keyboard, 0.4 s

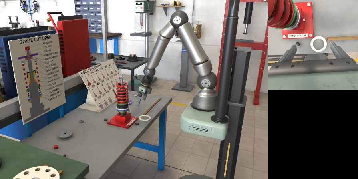R 43 628 1506, -23 97 9, 40 1 91, 102. Base. Camera 1483, 0 34 94, 100 1 0

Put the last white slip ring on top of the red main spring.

> d25 f69 w15 k6 e3 l11
